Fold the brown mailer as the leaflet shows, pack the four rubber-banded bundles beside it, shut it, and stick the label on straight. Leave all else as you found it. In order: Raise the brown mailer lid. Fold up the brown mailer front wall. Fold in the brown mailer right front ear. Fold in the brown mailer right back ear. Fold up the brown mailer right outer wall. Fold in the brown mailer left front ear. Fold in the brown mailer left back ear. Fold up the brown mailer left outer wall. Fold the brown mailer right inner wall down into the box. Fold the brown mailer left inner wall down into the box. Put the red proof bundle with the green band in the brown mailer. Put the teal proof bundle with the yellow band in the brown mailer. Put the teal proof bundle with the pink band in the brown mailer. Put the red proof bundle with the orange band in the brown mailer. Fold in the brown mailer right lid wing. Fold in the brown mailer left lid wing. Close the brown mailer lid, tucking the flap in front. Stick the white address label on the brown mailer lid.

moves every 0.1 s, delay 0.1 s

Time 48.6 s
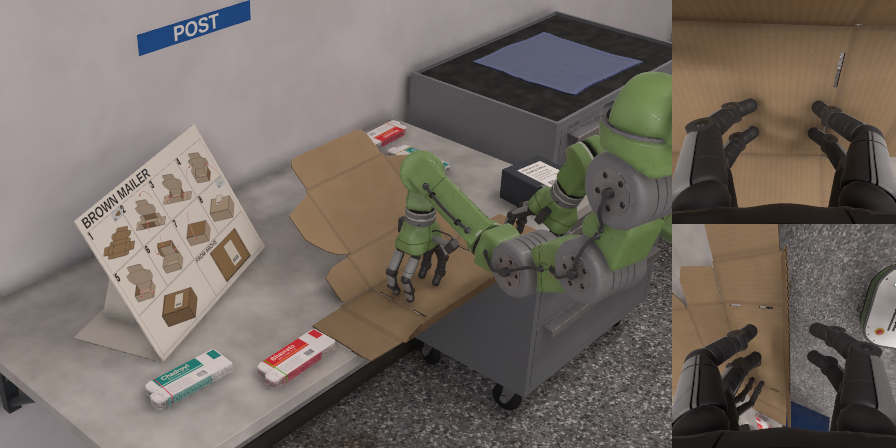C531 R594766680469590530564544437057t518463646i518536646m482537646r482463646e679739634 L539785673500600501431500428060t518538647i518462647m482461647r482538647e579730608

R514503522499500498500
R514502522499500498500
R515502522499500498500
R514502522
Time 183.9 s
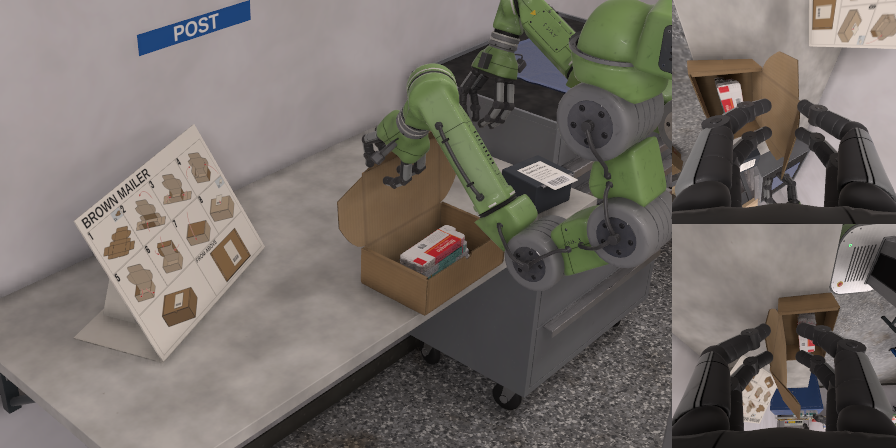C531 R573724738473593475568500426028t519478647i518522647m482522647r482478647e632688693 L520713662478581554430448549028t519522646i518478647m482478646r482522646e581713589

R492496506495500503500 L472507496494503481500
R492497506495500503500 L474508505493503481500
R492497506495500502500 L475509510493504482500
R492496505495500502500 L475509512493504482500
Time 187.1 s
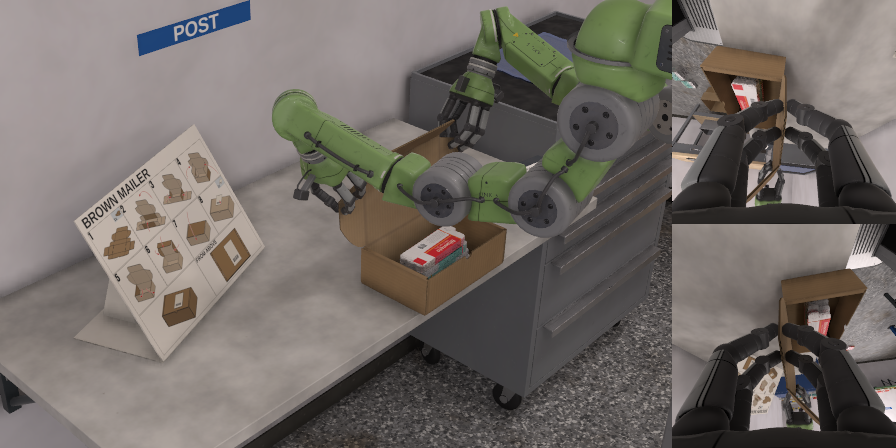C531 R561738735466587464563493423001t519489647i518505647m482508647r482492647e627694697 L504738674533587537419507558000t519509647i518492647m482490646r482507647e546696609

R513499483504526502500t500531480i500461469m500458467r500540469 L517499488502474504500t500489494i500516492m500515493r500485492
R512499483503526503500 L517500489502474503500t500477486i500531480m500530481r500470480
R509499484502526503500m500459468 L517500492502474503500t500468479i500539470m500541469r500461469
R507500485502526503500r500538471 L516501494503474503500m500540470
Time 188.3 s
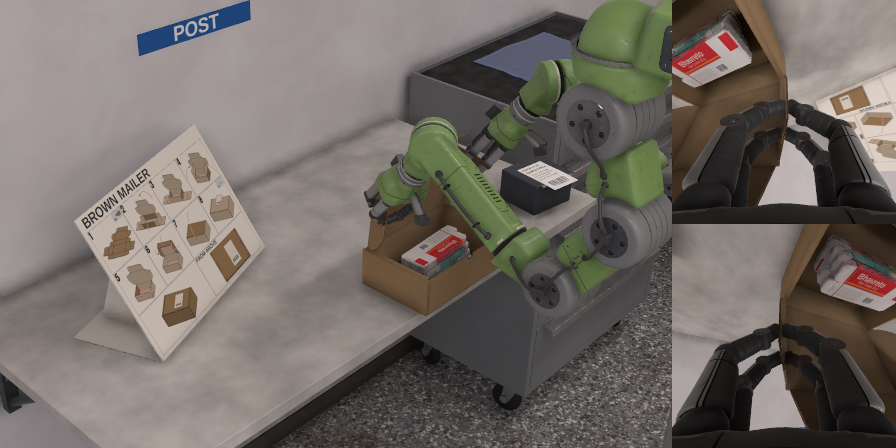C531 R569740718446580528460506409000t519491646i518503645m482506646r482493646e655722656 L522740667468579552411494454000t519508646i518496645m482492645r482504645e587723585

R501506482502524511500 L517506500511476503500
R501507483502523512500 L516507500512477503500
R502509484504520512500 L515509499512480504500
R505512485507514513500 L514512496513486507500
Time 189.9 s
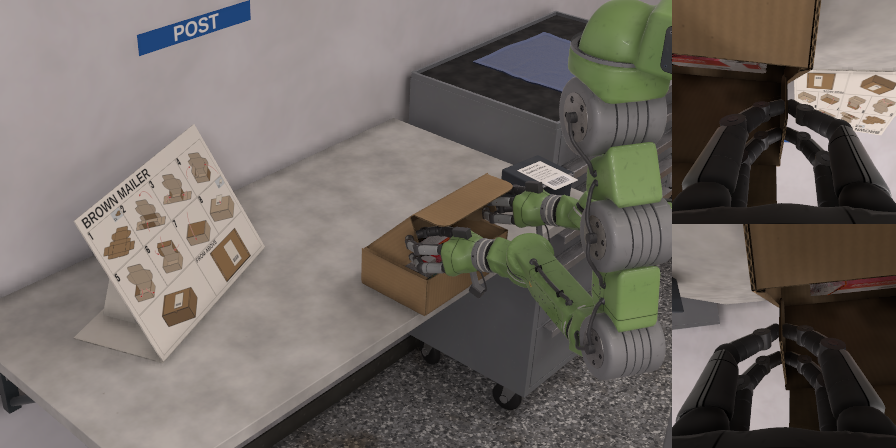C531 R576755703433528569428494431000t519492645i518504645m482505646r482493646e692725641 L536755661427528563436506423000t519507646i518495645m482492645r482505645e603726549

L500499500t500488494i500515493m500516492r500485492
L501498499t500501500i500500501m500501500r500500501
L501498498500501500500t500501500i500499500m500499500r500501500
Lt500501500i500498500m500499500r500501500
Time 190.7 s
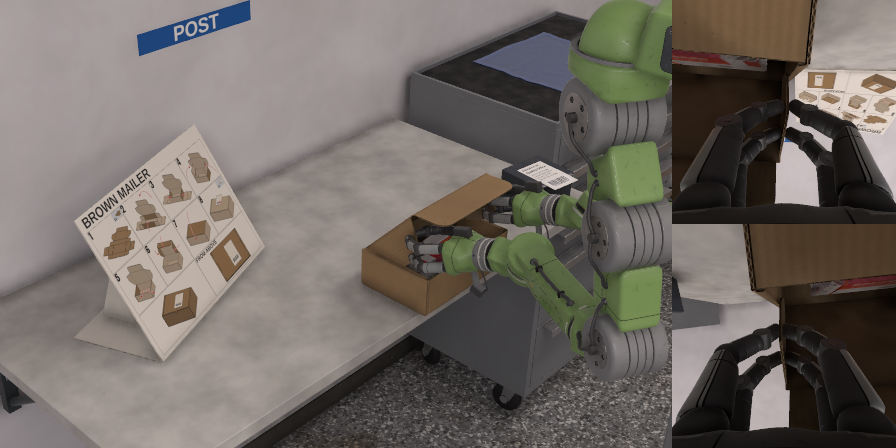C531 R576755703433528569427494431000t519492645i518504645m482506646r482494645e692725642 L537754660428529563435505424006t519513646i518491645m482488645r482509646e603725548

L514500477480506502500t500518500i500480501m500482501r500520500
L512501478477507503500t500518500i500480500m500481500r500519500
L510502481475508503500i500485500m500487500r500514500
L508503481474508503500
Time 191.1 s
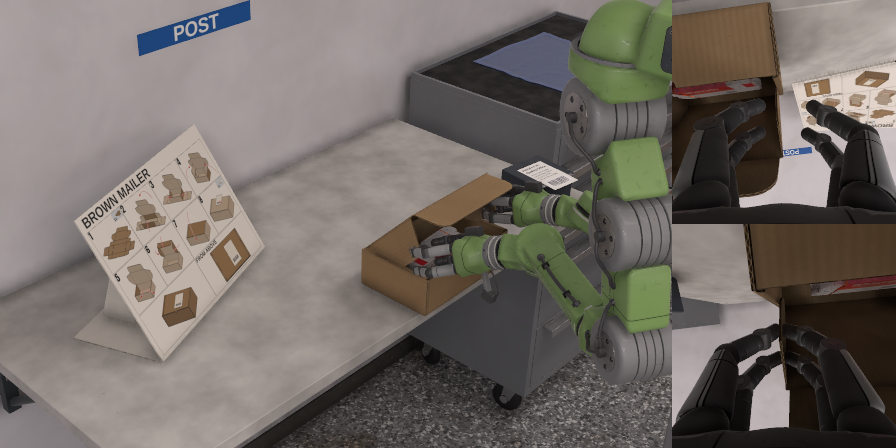C531 R576755703433528569427494431000t519492645i518504645m482506646r482494645e691725641 L542755651432545558429482432050t519534646i518468646m482467646r482532646e604721541

L505501482475508503500
L501498483476509503500
L490489487477512501500
L477478491479514499500
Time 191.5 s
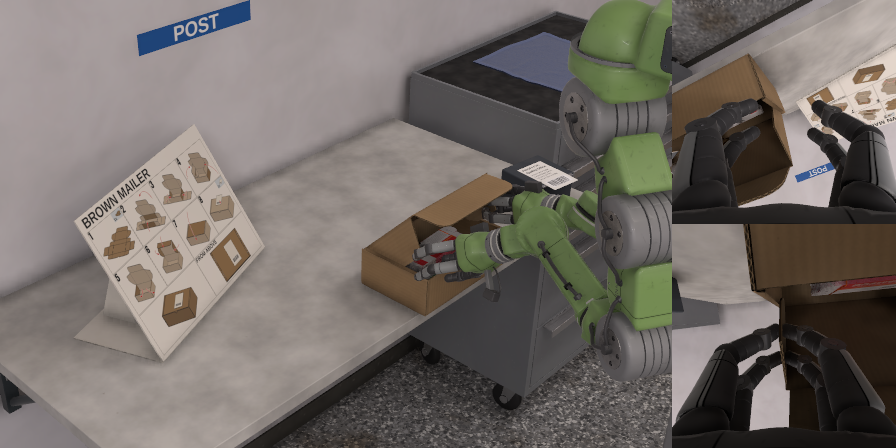C531 R576755703433528569427494431000t519492645i518504645m482506646r482494645e691725641 L544756643437561548423458452059t519538646i518463646m482462646r482538646e606719540

L466469495482516497500
L460464498483518496500
L460463501483520496500
L465465504484520496500
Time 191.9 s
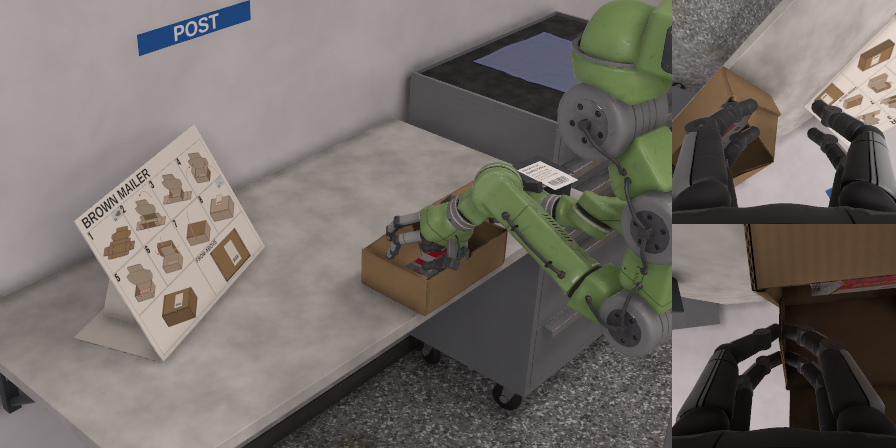C531 R576755703433528569427494431000t519491645i518503645m482506646r482494645e691725642 L530743641452576544413454483060t519538646i518463646m482462646r482538646e611720557

L480471514485519494500
L497478526486518492500
L511483537487518491500
L518486542488517491500
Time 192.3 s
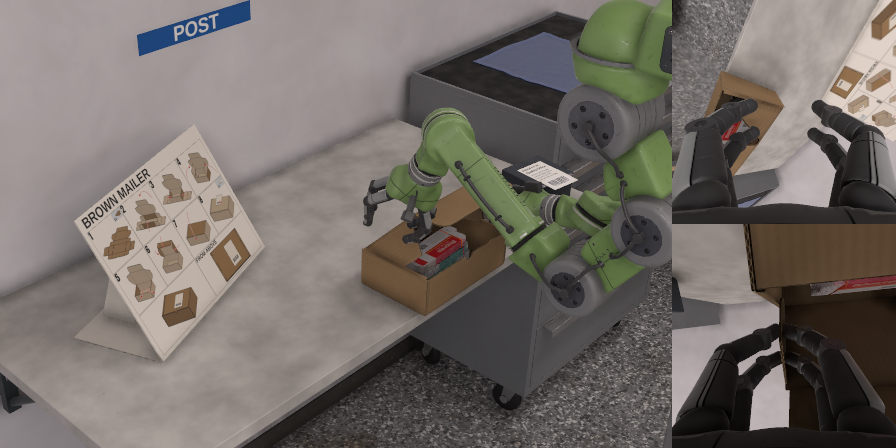C531 R576755703433528569427494432000t519492645i518504645m482506646r482493645e692725642 L524732649470588538409462516060t519538646i518463646m482462646r482538646e594717578

L521487544488517491500
L522487544488517490500
L523488543488517490500
L523490541488517491500
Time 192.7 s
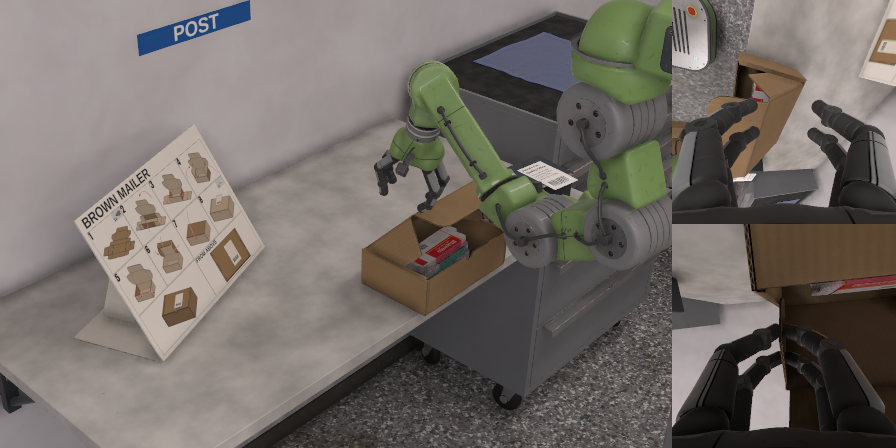C531 R576755703433528569427494432000t519492645i518503645m482506646r482494645e692725642 L533727667491596526412480543060t519538646i518463646m482462646r482538646e581706595

Re500501500 L528497531487515492500e492463532
Re500502500 L534504520486514494500e501466523
L540511508484512496500
Rt500530480i500463473r500539470 L543515500484511497500
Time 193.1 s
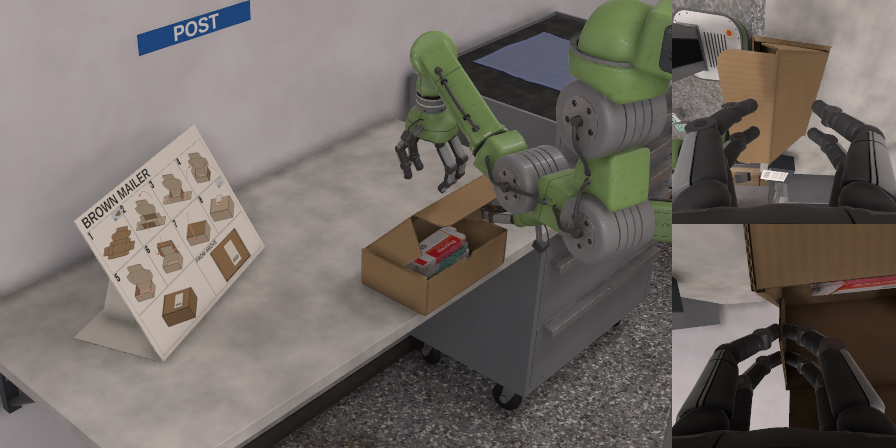C531 R576755704433528569427494431000t519492645i518503645m482506646r482494645e692726642 L545727678505600507423499563060t519538646i518463646m482462646r482538646e577691609

L531512497489508498500
L514506497
hold
hold
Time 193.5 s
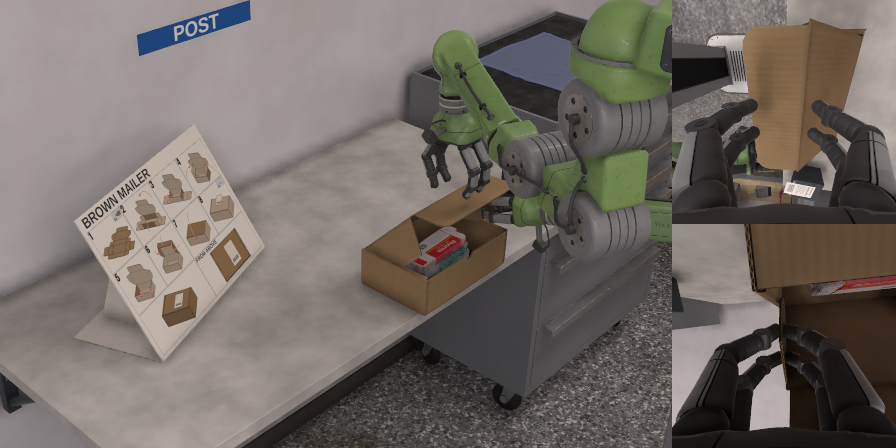C531 R576755704433528569428494431000t519492645i518504645m482506646r482494645e692726642 L556730678507600494429509570060t519538646i518463646m482462646r482538646e580687612

hold
hold
hold
L500499499
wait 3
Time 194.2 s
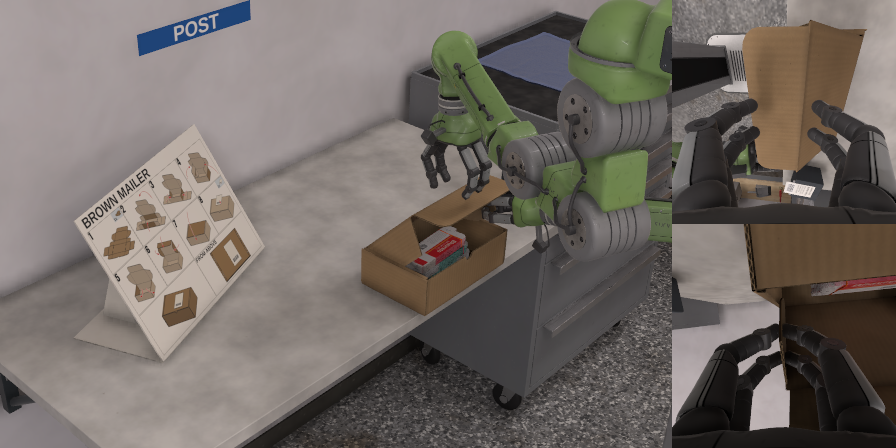C531 R576755704433528569427494431000t519492645i518504646m482506646r482494645e692726641 L556730677507600494429509569060t519538646i518463646m482462646r482538646e580687612

R501500499t500519490i500476486m500473484r500526484 L500506499
R502499498t500503498i500495498m500495498r500505498 L500513499500499500500
R502499497t500499500i500501500m500501500r500499500 L501517499
R502499496500501500500t500499500i500501500m500501500r500499500 L501516499
R502499496t500499499i500502499m500501499r500499499 L501510498e501505498
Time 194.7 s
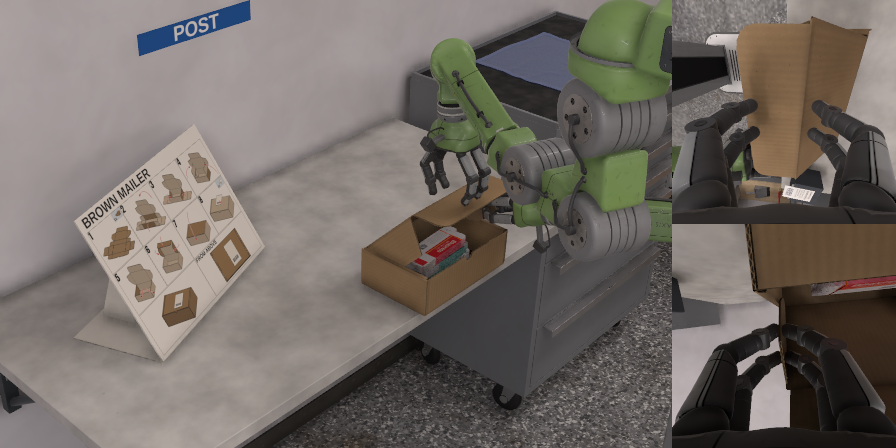C531 R576755703433528569427494432000t519489646i518505646m482507647r482492646e692726642 L555735678507600494428510569060t519538646i518463646m482462646r482538646e580690612

R504498495500500498500t500499499i500502499m500501499r500499499e500499501 L501504498501500501500e502499497
R512498490501497492500t500493500i500511500m500510500r500492500e511494500
R520498486502495484500t500486500i500517501m500515500r500484500 L501501498501500502500
R523498487503494478500t500482500i500520501m500519500r500481500 L500499499502500502500
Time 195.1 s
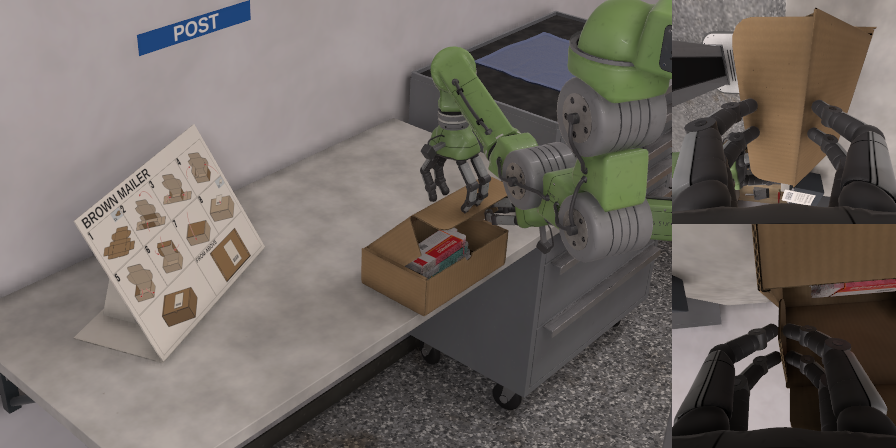C531 R578755701434531568428498431006t519486646i518508645m482510646r482489646e694725642 L556738677506600494428509569060t519538646i518462646m482462646r482538646e581691611

R522501489504493475500t500482501i500520501m500519501r500481501 L501500499
R521502490504492474500i500516500m500515500r500486500 L501500499501500501500
R520502492504492474500t500495500i500510500m500509500r500492500 L500501499501500501500
R518498497504491474500t500499500 L500501499502500502500
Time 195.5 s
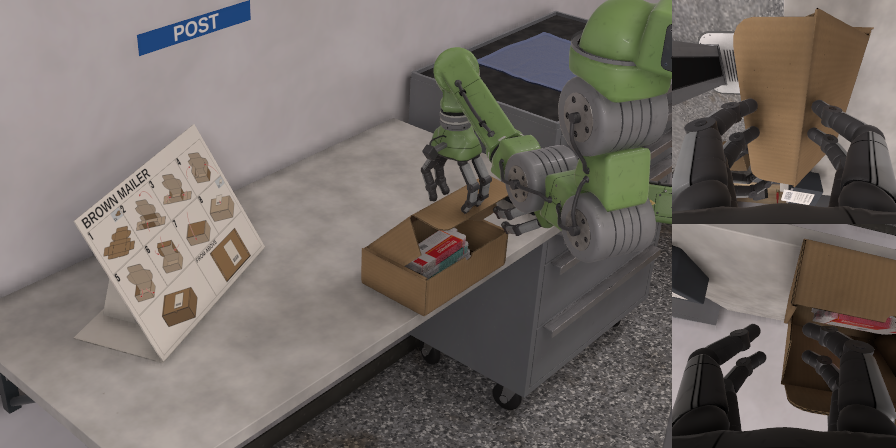C531 R588756696441549564439524425050t519465647i518531647m482532647r482468646e700721642 L556738677504600496428506569060t519538646i518462646m482462646r482538646e581692610

R516493503503489475500 L500501499502500502500m500500501
R511482516500487478500 L501501498502500502500
R506473529498484481500
R502464538497482482500 L500501499502500502500
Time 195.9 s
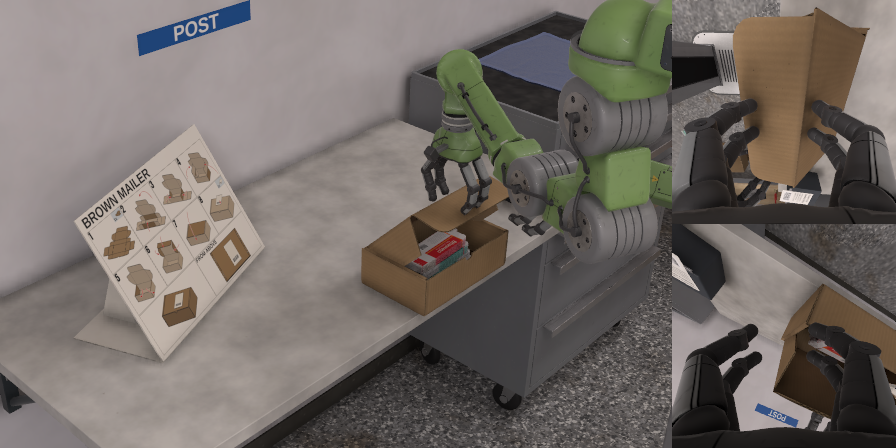C531 R595753698452566558463544418056t519464647i518536646m482536647r482464646e698719637 L556738678502600498428503569060t519538646i518462646m482462647r482538646e582693609

R500462542497481482500
R495466542495484484500 L500502499502500502500
R489474540493490486500
R479487535489501488500 L500501500501500502500m500500499
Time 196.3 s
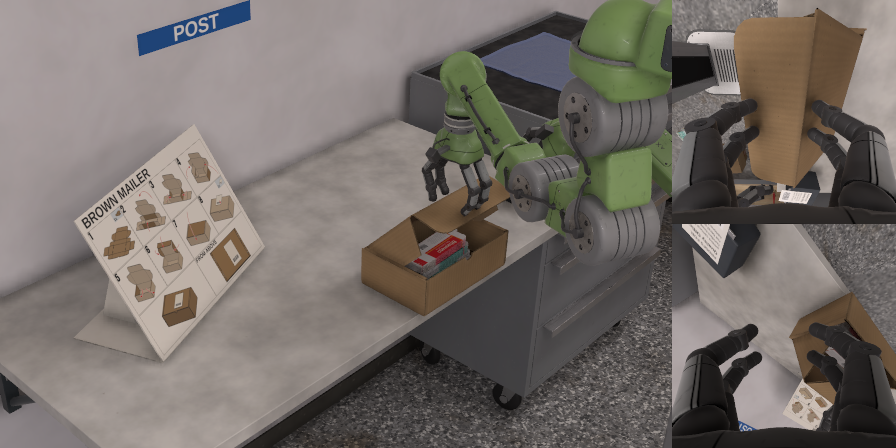C531 R595739714456579542495544411056t519464647i518536646m482536647r482464646e672722640 L556739677500600501428499569060t519538646i518462646m482462647r482538646e583695607

R469499529486511491500 L500501499502500502500
R462507525485518492500 L501501499502500502500
R460510523485520493500 L501501498502500502500
R460511524485521493500 L500501499502500502500
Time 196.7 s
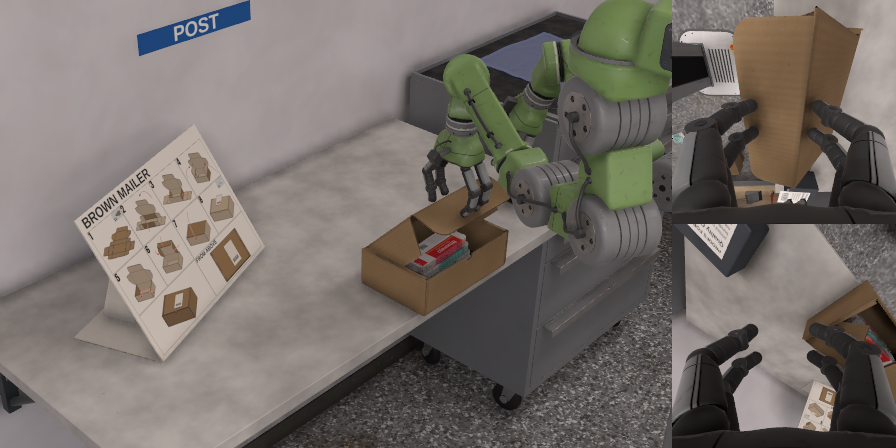C531 R583738728472591530490528405056t519464647i518536646m482536647r482464646e649717662 L556739678497600503428496569060t519538646i518463646m482461646r482538646e584696606

R460511524484521494500 L500501498502500502500
R460513521485520494500 L501501499i500499501
R461516516486520494500 L501501499501500502500
R462522502487519495500 L501501499502500502500
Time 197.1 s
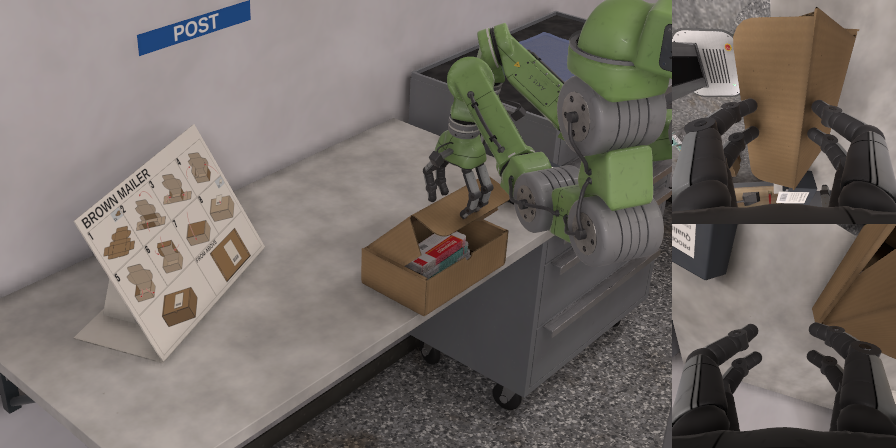C531 R567743737488598514463509407056t519464647i518536646m482536647r482464646e628707680 L555740678495600505428493569060t519538646i518462646m482462646r482538646e585698604

R463528487489519496500 L501501498502500502500
R465534476491518496500 L501501498502500501500
R467536473492517497500 L501501498502500502500
R476537475494512499500 L501501498502500502500
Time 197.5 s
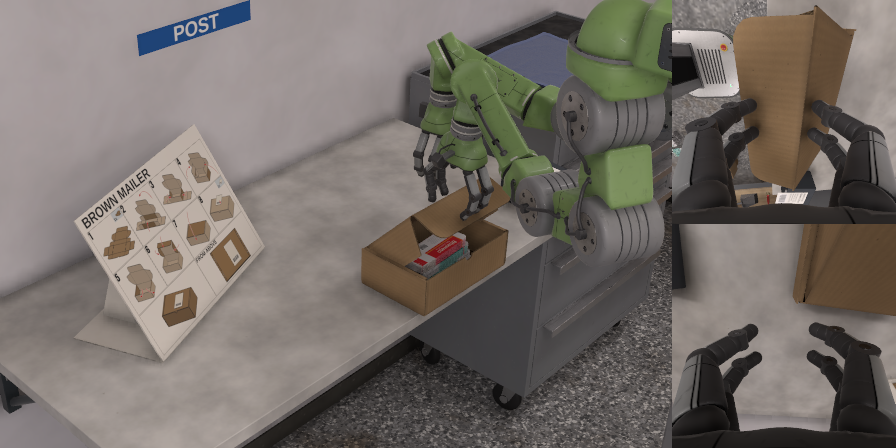C531 R551753735498600499440498420056t519464647i518536646m482536647r482464646e613698687 L555740678492599507428489569061t519538646i518462647m482462646r482538646e586699603

R487536480497506500500 L500502499502500502500
R498530483 L500504500504500503500
R504522486 L501507499506500506500i500501500
R505512490 L501512499508500508500
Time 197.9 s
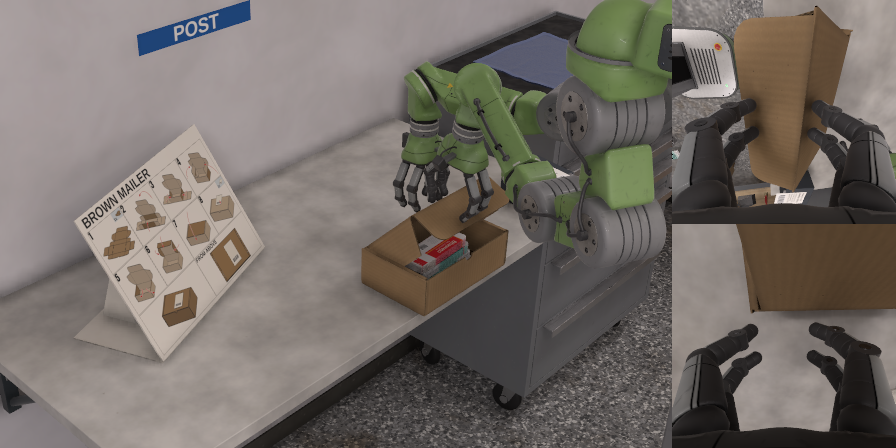C531 R544767726500600493431495428056t519464647i518536646m482536647r482464646e608697687 L555741678489599511429485568061t519538646i518461647m482462646r482538646e587701601

Re503499497 L501517499509500510500
L500520500509500509500
R501500499 L499521501508500508500
L496521504505500505500
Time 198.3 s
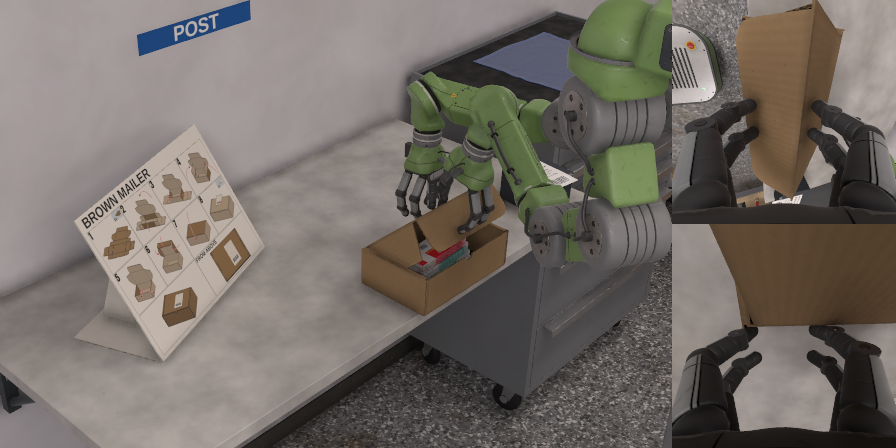C531 R545770724499600494431495427056t519464647i518536646m482536647r482464646e609699685 L555747678477595521431469566061t519538646i518461647m482461646r482538646e590708593

L494519505i500502500m500501501
L495512504501500501500
hold
hold
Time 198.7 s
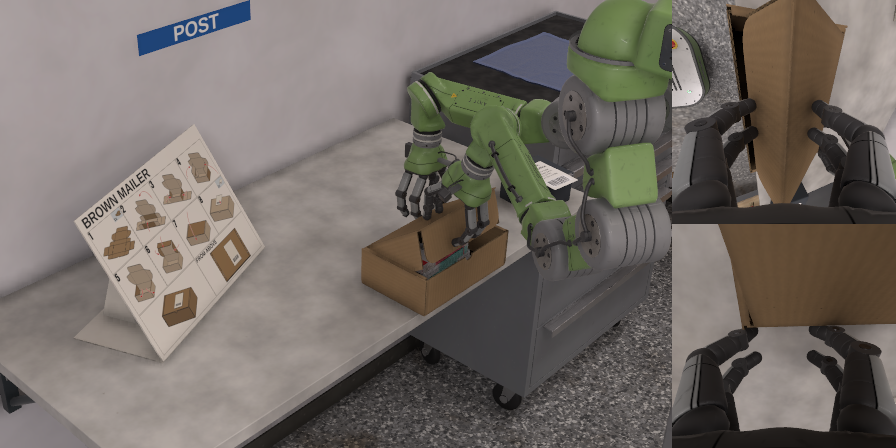C531 R545770724499600494431495427056t519464647i518536646m482536647r482464646e609700685 L553754679474593525433464564061t519538646i518461647m482461647r482538646e591712591

Lm500502500
L501502499501500501500i500502500m500503500
L503508497504501504500
L505514493507501507500
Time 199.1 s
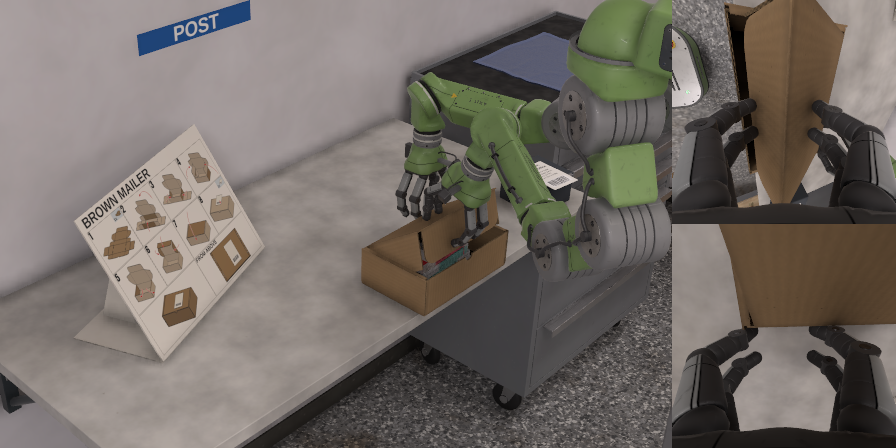C531 R545770724499600494431495427056t519464647i518536646m482536647r482464646e609700685 L553754680473593526433463564061t519538646i518462647m482461647r482538646e591712591

L506513492503501503500i500502500r500500501
L505509494497501497500
L503505496491500491500
L502505497487500487500t500493500i500509499m500509499r500490499
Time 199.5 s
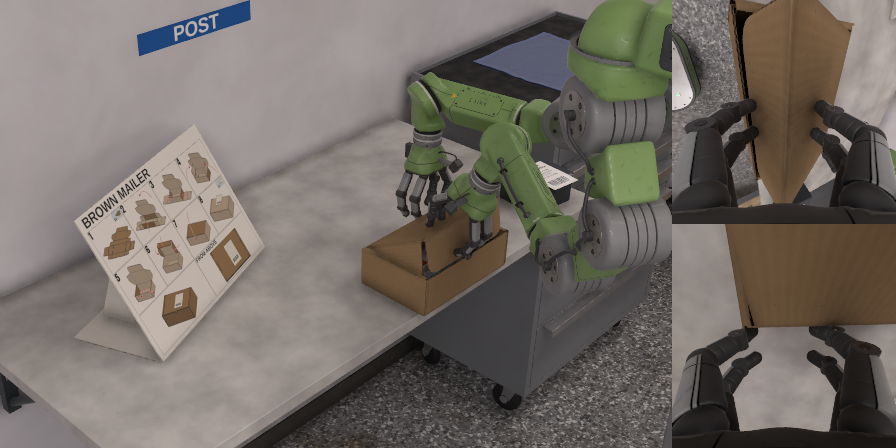C531 R545770724499600494431495427056t519464647i518536647m482536647r482464646e609700685 L555758678470591529435458564064t519541646i518461647m482461647r482541647e593714586

L502506497486500486500i500509499m500509499r500489499
L503508496486500486500t500493500i500508499m500508499r500489499
L504511496486500486500t500494499i500506499m500506499
L504513496487500487500t500492499i500508499m500508499r500487499
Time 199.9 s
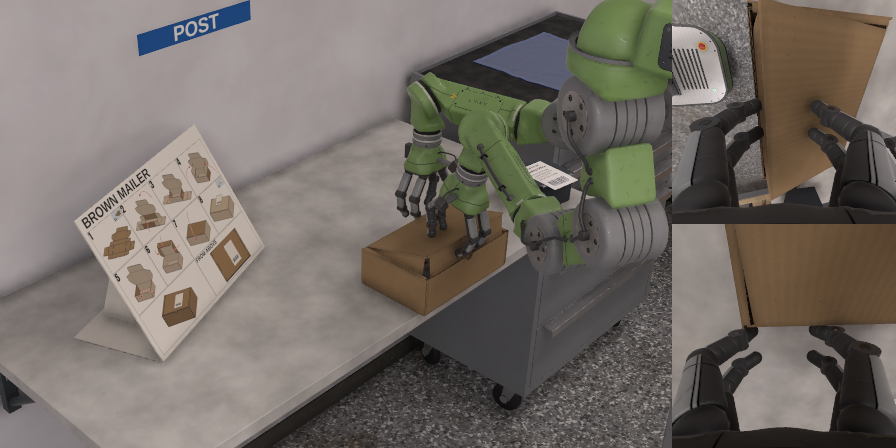C531 R545770724499600493431495427056t519464647i518536647m482536647r482464646e610700685 L556761676487598512430482569051t519536647i518469646m482469646r482538646e588710596

L502511497492500491500i500506499m500506499r500489499
L501509498t500506501i500490501m500490501r500504501
L501505499t500509501r500510501
Lt500509501r500512501
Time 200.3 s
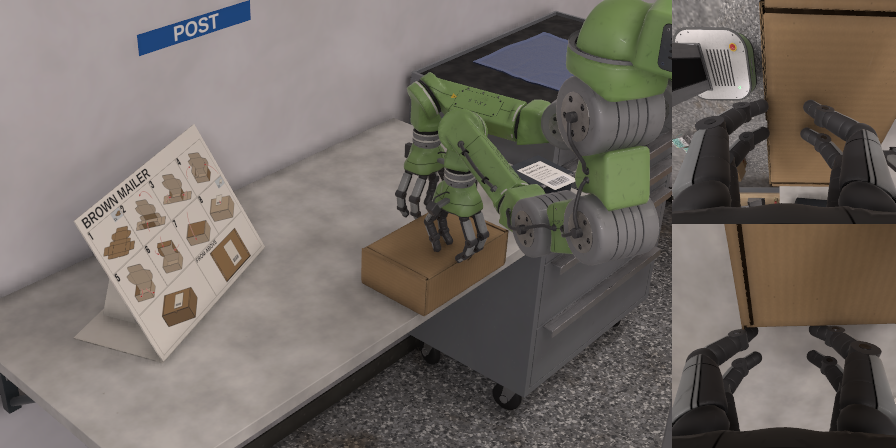C531 R545770724499600494431495427056t519464647i518536647m482536647r482464646e610700685 L557765675501600501429500570040t519530646i518473645m482473646r482529646e585708603

Lt500507501r500511501
Lt500506500r500510501
L499491500r500509501
L499478500t499504500
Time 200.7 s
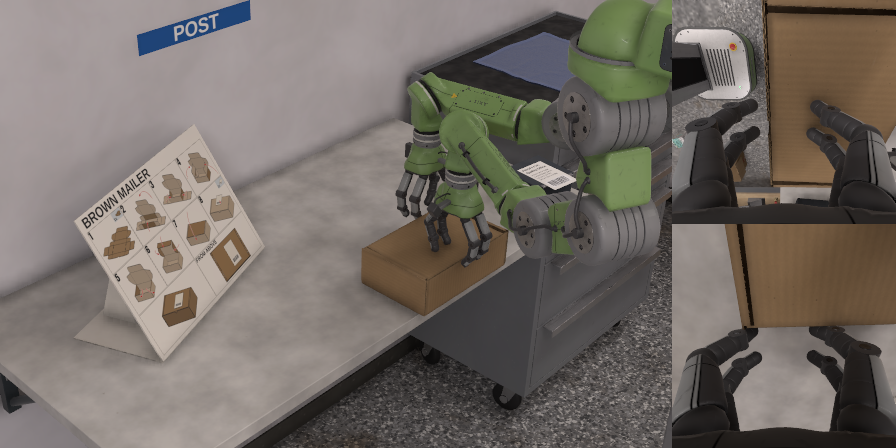C531 R545770724499600494431495427056t519464647i518536647m482536647r482464646e609700685 L557765675500600501429500570059t519538647i518463646m482463647r482537646e585708603

L500468500t500499500r500501500
L501468499t500498500r500496500
L501479499r500495499
L501491499t500498500r500496500
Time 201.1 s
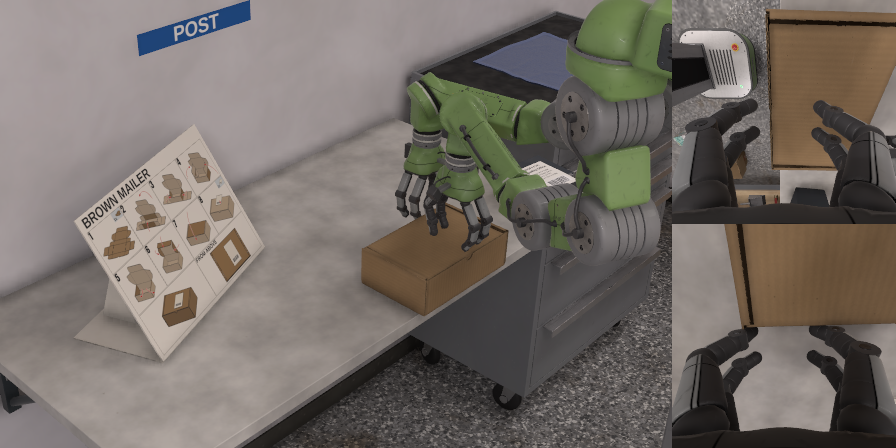C531 R545770724499600493431495427056t519464647i518536647m482536647r482464646e610700685 L557755675500600501429500570061t518540646i518463646m482462647r482542647e585704603

L501498499499500500500t500499500
L500499500
L500500500r500499500
R501496499t500502500i500498500m500498500r500502500 L499500499500501500500t500498500i500502500m500502500r500498500
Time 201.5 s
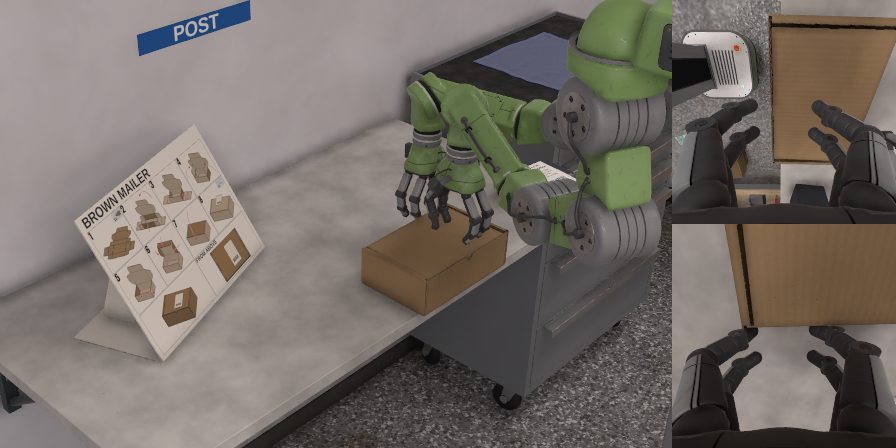C531 R545770724499600494431495427056t519464647i518536647m482536647r482464646e610700685 L557753675500600500429500570060t518538646i518463646m482462647r482539647e584703604

R498479502500501500500t500508500i500492500m500492500r500508500 L489496493500513500500t500492500i500508500m500508500r500492500
R495460505t500505499i500494499m500494499r500506499 L477491487500526500500t500488500i500512500m500512500r500488500
R498456504503497501500t500518495i500475493m500475493r500525493 L469489484500533500500t500488500i500512500m500512500r500488500
R507467498506492502500t500502500i500499500m500499500r500500501 L469490484500533500500t500497499i500505499m500505499r500494499
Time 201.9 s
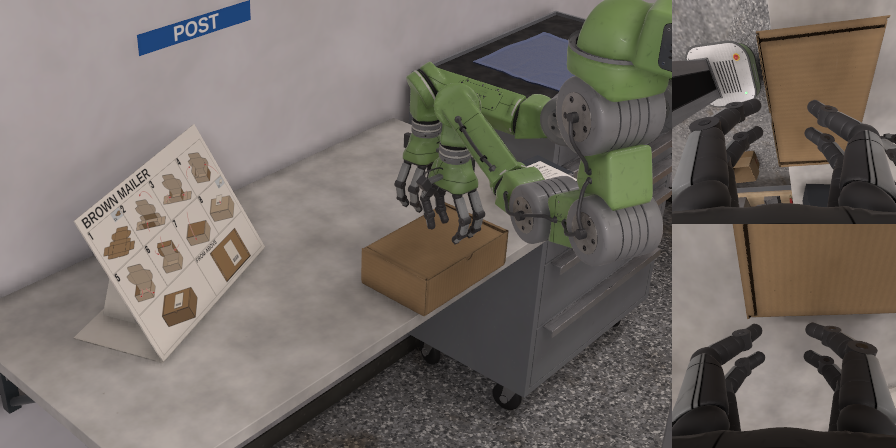C531 R544762725499600494431495428045t519469647i518531646m482531646r482469646e609697685 L552751673501600500442500582047t518531647i518469647m482469647r482532647e583701603

R516482491510487504500t500502501i500499502m500499502r500501502 L480493489501523501500t500487496i500519494m500520494r500480494
R523491488513484505500t500506499i500492499m500492499r500508499 L493496495500510501500t500497500i500503500m500503500r500497500
R529498485514481505500t500500501i500501501m500501501r500500501 Lt500491498i500512497m500512496r500487496
R530499484515480505500 Lt500504502i500494503m500493502r500506502
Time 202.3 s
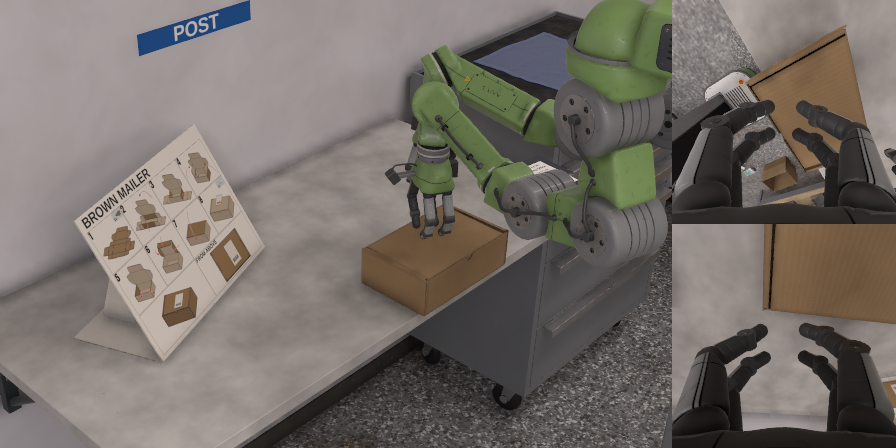C531 R549753724493600506443501418030t519477646i518523646m482523646r482477646e617704678 L543749669500600500472500596020t518519644i518483644m482484644r482517644e581698602

R530501484515480506500 Lm500494502
R530502484515480506500
R530502484515479505500
R529502484516479505500r500499500
